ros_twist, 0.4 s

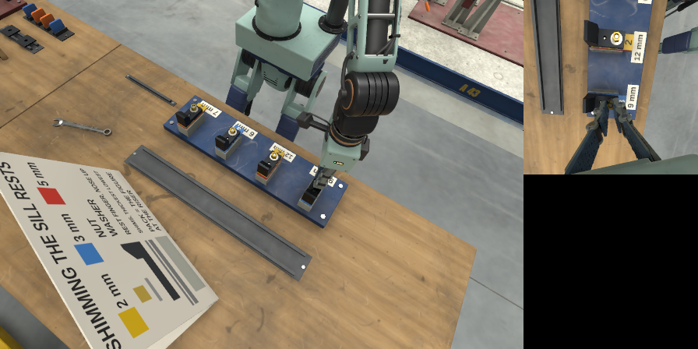R 384 355 100, 0 1 -100, -94 -34 -1, 12. Base. Camera 741 367 689, -43 -20 -88, -55 83 8

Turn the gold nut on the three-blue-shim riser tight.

twist: {linear: {x: 0.000, y: 0.000, z: 0.000}, angular: {x: 0.00, y: 0.00, z: -0.04}}
gripper: {position: 0.024}
cmd_vel: {linear: {x: 0.000, y: 0.000}, angular: {z: 0.000}}
